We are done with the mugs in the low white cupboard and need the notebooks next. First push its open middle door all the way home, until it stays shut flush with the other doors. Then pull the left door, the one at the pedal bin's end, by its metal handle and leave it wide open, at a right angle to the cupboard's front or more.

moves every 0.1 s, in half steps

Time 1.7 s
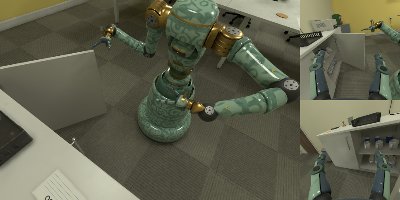C552 R449618422481507402404519520083t500451596i500549597e515641459 L523605342413507549549520585083t500550596i500451597e619580332

R501498502t500501500i500499500 L501498502t500499500i500501500
R497498502503500500500t500509500i500488500 L494498499500498500500t500490500i500512500
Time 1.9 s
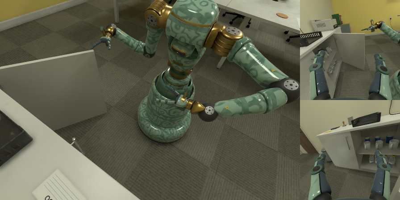C552 R449618422481508402404518520083t500451597i500548597e515641459 L523605342413507549549520585083t500549596i500451597e619580332

R488498504507498502500t500512500 L488500497500494497500t500488500
R478496507512496506500t500511500i500489500 L476502491501490494500t500489500i500511500
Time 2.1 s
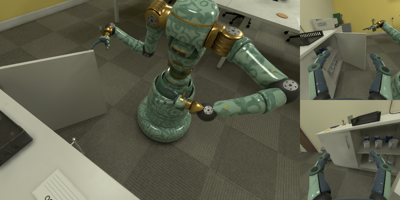C552 R448618422482510402403517520067t500460597i500538597e513640460 L521605341412508547547519586068t500540597i500461597e618580331

R469492508519496508500t500508499i500490499 L465502486502486493500t500492499i500510499
R460492510526494511500t500507500i500489500 L452504483503482490500t500494500i500511500
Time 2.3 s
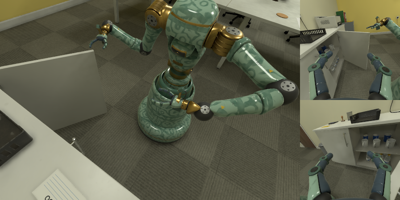C552 R444617423483518403403512519058t500465596i500534597e508639462 L517606339410510542543517589058t500535596i500466597e616580330

R453492510528494511500t500506500i500489500 L443504477503476488500t500495500i500511500
R448490511531494512500t500506500i500488500 L436504475505474486500t500495500i500512500
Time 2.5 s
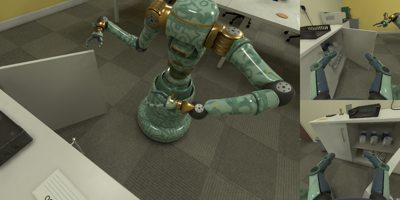C552 R438616424484528405402505518048t500468597i500527597e502636466 L510606336407514533535514593049t500532597i500473597e611581328

R450488513532492513500t500506500i500488500 L435504473505474486500t500494500i500505500
R450488513532492513500t500507500i500488500 L435506473504472485500t500493500i500505500
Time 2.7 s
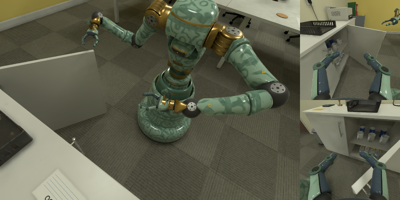C552 R433615425486538409401498515037t500472597i500520597e495632469 L503607333405519524527510596041t500529596i500477597e606581327

R448490511531494512500t500507500i500489500 L434504472504472485500t500492500i500503500
R448490511531492512500t500510500i500494500 L432504473503474488500t500495500i500502500
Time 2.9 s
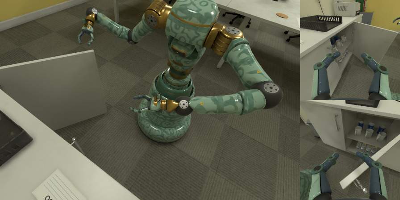C552 R427615426486548414401492512027t500476597i500514597e488627472 L495608330404524515517508598035t500524597i500478597e599580325

R448490511532492513500t500512500i500496500 L432504473503474488500t500490498i500520494
R448490511532494513500t500506499i500491497 L435506473505472486500t500498500i500503500
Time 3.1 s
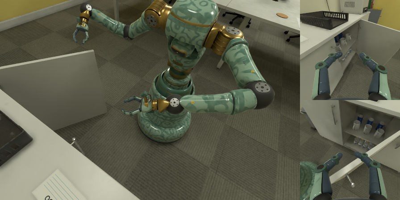C552 R421614427486558420401486507017t500484597i500512597e482622473 L488609326404528506508506600022t500519596i500486595e592580325

R451488512532494513500t500518492i500473484 L435504473504472485500t500484495i500521492
R451488512531492514500t500507498i500491497 L435504473504472485500t500502501i500492502e429498505
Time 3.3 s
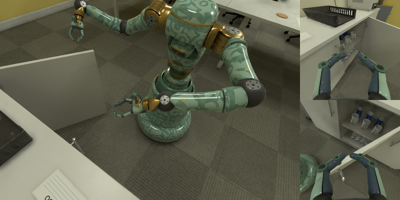C552 R415613429485566427402481503000t500491594i500499591e477616475 L480610323406534496498504600011t500514595i500492594e584578325

R450490510531492514500t500517492i500482488 L436504475503474488500t500503501e426500511
R452490509531492512500t500497503i500513506 L439506475503474488500e424494515
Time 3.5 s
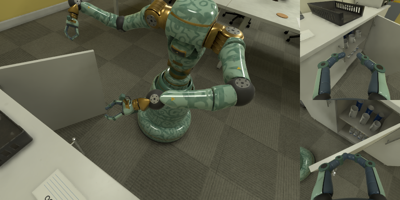C552 R410613430484574434403476497000t500493594i500499592e472610475 L473611320408538488488503599023t500518596i500485596e576579325

R454490509531492512500 L442502476503474488500e424492519
R459490508530494513500 L449502478503476488500e430494523
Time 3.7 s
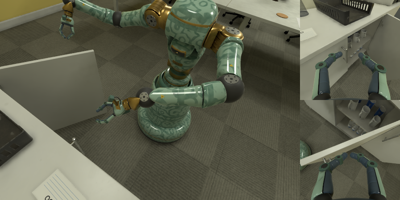C552 R404612431482580443404473491007t500490596i500507596e468604474 L467611317412543480479502598028t500520596i500481597e568578327

R466490508526496511500 L457502482503480490500e438496524
R475492506519496508500 L470502487502486493500i500499500e450498520
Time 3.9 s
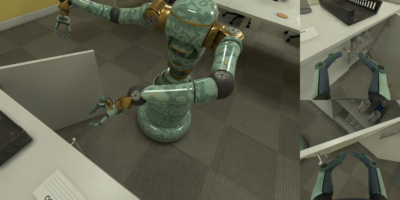C552 R401612432480584450405470487011t500489596i500511597e465599474 L462612315415546475472502596029t500520597i500481597e562577330

R484494505512496506500 L481500492501490494500e466498515
R492494503508498504500 L490498497500494497500
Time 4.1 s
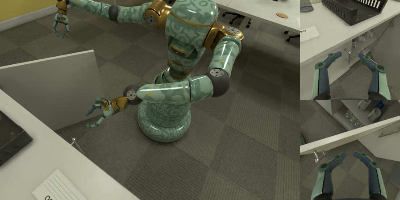C552 R399611432479586453406469485011t500489596i500511597e464596474 L460612314417548472469502595029t500520597i500480597e559577331

L497498500
hold
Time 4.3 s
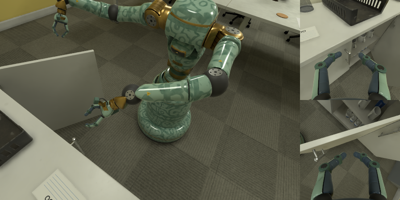C552 R399611432479586454406469484012t500489596i500511597e463595473 L460612314417548472469502595029t500520597i500480597e558577332

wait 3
L504498502
R506496501 L507498502
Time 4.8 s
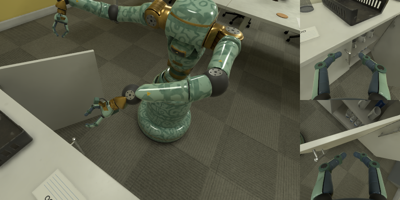C552 R399611432479586454406469484012t500489596i500511597e463596473 L460612314417548472469502595029t500520597i500480597e558577332

hold
hold
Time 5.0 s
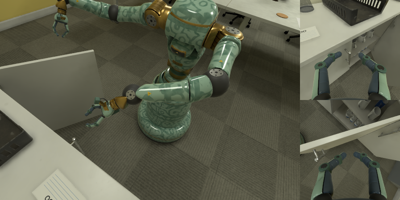C552 R399611432479586454406469484012t500489596i500511597e464596474 L461612314417548472469502595029t500520597i500480597e558577331

hold
R504500499
R504508499e498506497 L502510503e500540500
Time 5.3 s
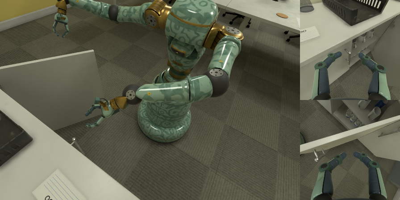C552 R399611432479586454406469484012t500489596i500511597e464596474 L461612314417548472469502595029t500520597i500480597e558577331

R503522500e497518500 L501526502e505582496
R502536499e497532500 L502540499502500499500e503608498
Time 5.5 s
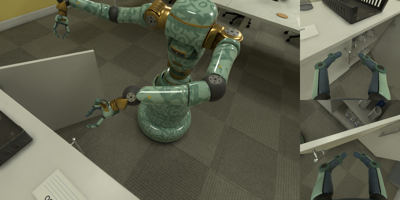C552 R399614432479586454406469484012t500489596i500511597e464598474 L460615314417548472469502595029t500520597i500480597e559585331

R503546500502500499500e498542497 L503548500e501614502
R503550500e499544498 L503552500e498610507
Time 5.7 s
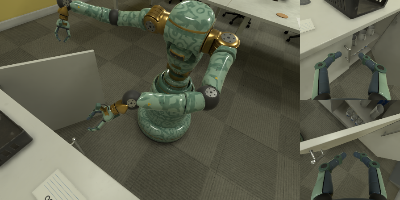C552 R399619432479586454406469484012t500489596i500511597e464603473 L460621314417549473469501595029t500520597i500480597e559597331

R503548500e499544498 L503550500e496598508
R503542500e498544497 L504542502e495584506
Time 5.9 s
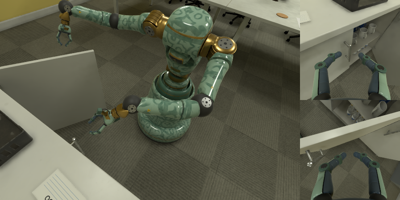C552 R399625432480587454406469484012t500489596i500511597e464608473 L460627314417549472469502595029t500520597i500480597e559608332

R504536502e498540497 L504536502e492576506
R504538502e499540498 L501536502e492576509
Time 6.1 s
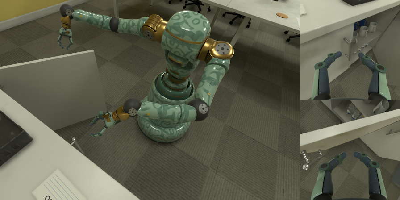C552 R399629432480586454406469484012t500489596i500511597e464612473 L461631314417549472469502595029t500520597i500480597e559617332

R503538500e498542497 L501538502e490576510
R503536500e498542497 L503538500e488578511
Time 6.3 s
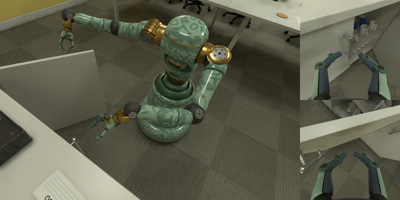C552 R399634432480586454406470484012t500489596i500511597e464617473 L460635314417549472469502595029t500520597i500480597e558625333

R503536500e498542497 L503534500e486580515
R503530500498500501500e496540495 L503528500e483578518
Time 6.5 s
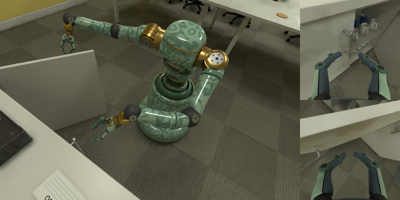C552 R399638432480586454406469484012t500489596i500511597e464622473 L461639314417549472469502595029t500520597i500480597e557634334

R503516500e496530495 L502514503498500501500e481564522
R504502502e498510497 Le484536522
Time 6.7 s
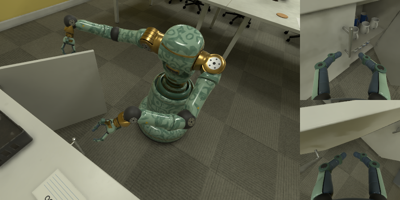C552 R399640432479586454406469484012t500489596i500511597e463626472 L461641314417549472469502595029t500520597i500480597e555641336

L503496500
hold
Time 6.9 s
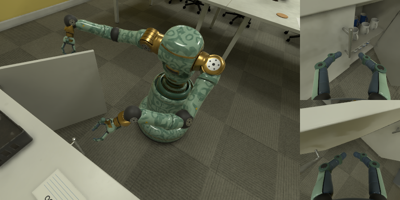C552 R399640432479586453406469484012t500489596i500511597e464626473 L461641314417548472469502595029t500520597i500480597e554643338

L503502500
hold
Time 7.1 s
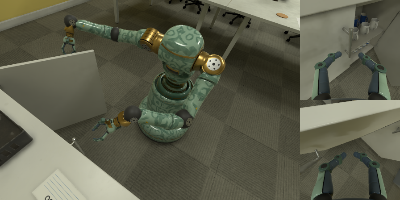C552 R399640432479586454406469484012t500489596i500511597e464626473 L461641314417548472469502595029t500520597i500480597e554643338

R504498495
R510498483
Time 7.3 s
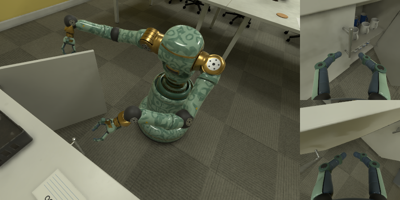C552 R399640432479586454406469484012t500489596i500511597e464626472 L461641314417548472469502595029t500520597i500480597e554643338

R517498472
R521500464
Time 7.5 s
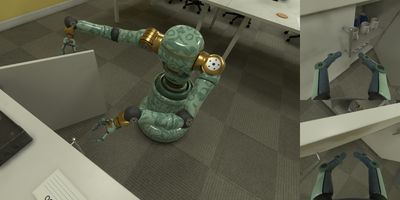C552 R401640429479586454406469485012t500489596i500511597e464626472 L461641314417548472469502595029t500520597i500480597e554643338

R523500460501500502500
R523498458501498502500
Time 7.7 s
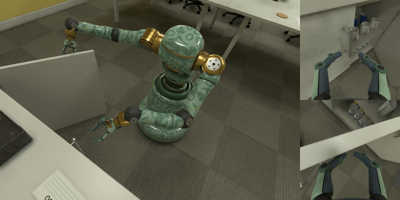C552 R403640424479586454406469484011t500489596i500511597e464627472 L461641314417548472469502595029t500520597i500480597e554643338

R526498451501496502500
R528496437501496502500
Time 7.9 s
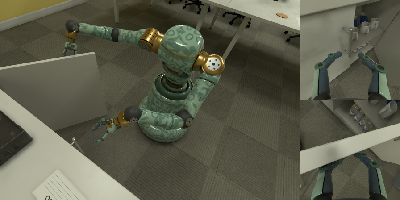C552 R405640419479586454407468483011t500489596i500511597e463626472 L461641314417548472469502595029t500520597i500480597e554643338

R529496426501498502500
R528498417
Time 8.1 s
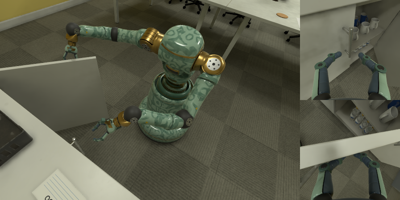C552 R408640411479587455407468482011t500489596i500511597e462624471 L461641314417548472469502595029t500520597i500480597e554643338

R527498412496504501500
R523498410492508499500
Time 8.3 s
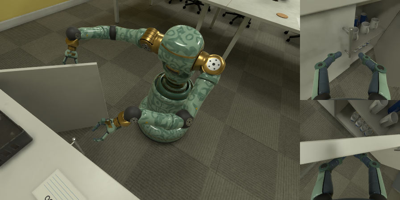C552 R411640402478586454407467483011t500489596i500511597e459620469 L461641314417548472469502595029t500520597i500480597e554643338

R519498411489512498500
R514498412488516497500
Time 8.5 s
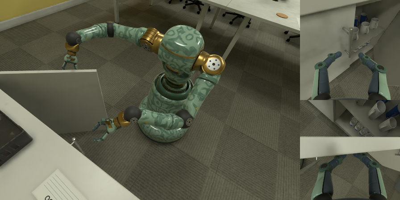C552 R413640392477585452406468489012t500489596i500511597e456613466 L461641314417548472469502595029t500520597i500480597e554643338

R509498411485518494500e469392446
R504496412484520492500
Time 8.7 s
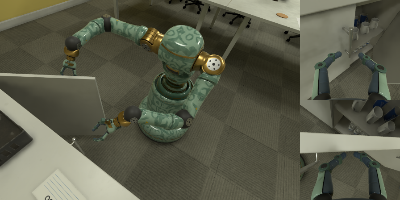C552 R413640382475583449405469497012t500488596i500511597e453602461 L461641314417548472469502595029t500520597i500480597e554643338

R501498412486520491500
R497498415487520492500
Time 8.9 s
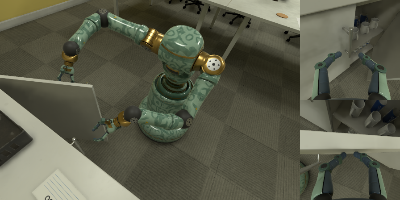C552 R413640372474581447404473506012t500488596i500511597e451592452 L461641314417548472469502595029t500520597i500480597e554643338

R493498418487520492500
R491496422488520494500
